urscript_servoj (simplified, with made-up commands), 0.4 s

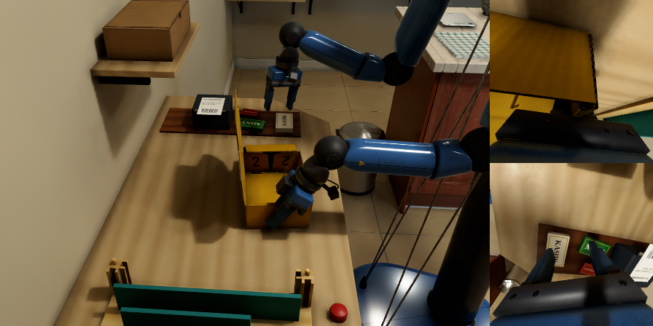R joints 15 7 106 2 -105 66, 482 -312 103, 14 0 -99, 98 17 14, 65. L joints -12 6 87 -5 -60 7, 586 122 28, 55 -4 -84, 11 99 2, 14. Torso joints 831. Base. Camera 771 907 755, -12 -81 -57, -99 15 0
right: servoj([0.2539, 0.1150, 1.8568, 0.0389, -1.8406, 1.1551])
right: rq_move(78)
left: servoj([-0.2139, 0.1083, 1.5181, -0.0860, -1.0550, 0.1183])
left: rq_move(217)
set_torso([0.831])
set_base([0.000, 0.000, 0.0000])

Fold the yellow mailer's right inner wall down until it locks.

right: servoj([0.2114, 0.1065, 1.8649, 0.0882, -1.7559, 0.9176])
right: rq_move(95)
left: servoj([-0.2153, 0.1051, 1.5003, -0.0981, -1.0264, 0.1265])
left: rq_move(224)
set_base([0.000, 0.000, 0.0001])
